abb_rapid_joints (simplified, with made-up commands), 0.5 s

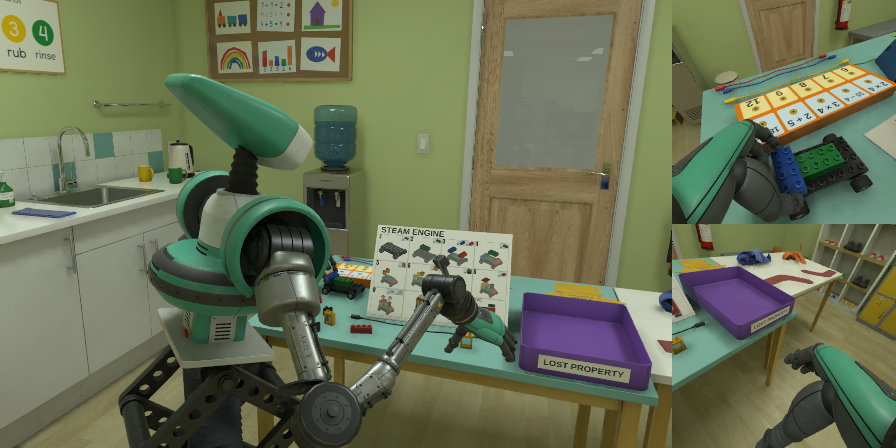R joints -4 45 16 132 41 -75 54, 461 -304 153, 18 38 -91, 90 -43 0, 96, tips 15 -12 123, 21 106 124, 4 106 125, -13 107 122, -28 104 102. L joints -1 54 13 92 58 -47 37, 525 491 56, 27 -39 -88, -82 -57 0, 37, tips 14 -12 124, 14 -84 125, 6 -45 63, -10 -43 56, -22 -42 51. Torso joints 218. Base. Camera -267 -1037 655, 46 86 -23, 88 -47 1
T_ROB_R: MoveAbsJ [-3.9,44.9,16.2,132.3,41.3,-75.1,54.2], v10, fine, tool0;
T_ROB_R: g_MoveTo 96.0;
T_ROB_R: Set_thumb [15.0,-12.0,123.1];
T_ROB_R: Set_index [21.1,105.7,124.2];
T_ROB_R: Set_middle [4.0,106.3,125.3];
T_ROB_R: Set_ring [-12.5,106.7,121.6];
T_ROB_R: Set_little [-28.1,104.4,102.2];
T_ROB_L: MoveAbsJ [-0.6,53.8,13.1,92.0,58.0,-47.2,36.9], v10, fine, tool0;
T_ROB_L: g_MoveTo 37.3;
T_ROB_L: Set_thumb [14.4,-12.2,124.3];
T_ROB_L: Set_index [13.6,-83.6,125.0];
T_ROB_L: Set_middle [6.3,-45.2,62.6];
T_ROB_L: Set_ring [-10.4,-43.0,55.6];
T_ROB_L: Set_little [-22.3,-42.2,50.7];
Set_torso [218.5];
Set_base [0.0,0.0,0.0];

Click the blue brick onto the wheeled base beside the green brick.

T_ROB_R: MoveAbsJ [-3.7,45.0,15.9,132.2,41.2,-75.1,54.3], v10, fine, tool0;
T_ROB_L: MoveAbsJ [-0.2,53.1,12.2,90.8,58.0,-46.2,36.1], v20, fine, tool0;
T_ROB_L: g_MoveTo 22.0;
T_ROB_L: Set_thumb [18.6,-55.2,111.2];
T_ROB_L: Set_index [19.5,-40.1,112.1];
T_ROB_L: Set_middle [6.4,-44.4,63.1];
T_ROB_L: Set_ring [-10.7,-42.4,56.1];
T_ROB_L: Set_little [-22.0,-42.2,50.9];
Set_base [-0.2,0.0,0.0];
